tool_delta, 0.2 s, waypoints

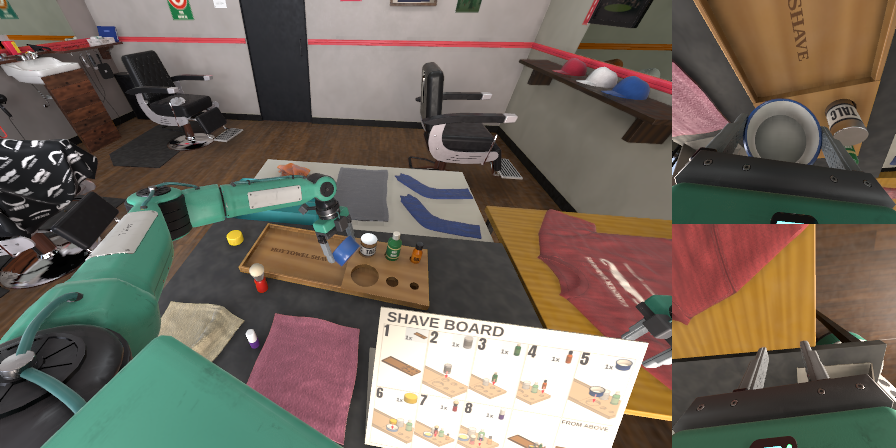R 647 560 234, 0 100 0, -6 0 -100, 45. L 17 580 546, 29 93 -23, 63 0 78, 96. Base. Head 27 41. Camera 698, 0 66 75, 100 0 0

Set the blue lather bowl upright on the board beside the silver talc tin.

R500500500500499500500 L490502501502517508490 B500500500 E499500
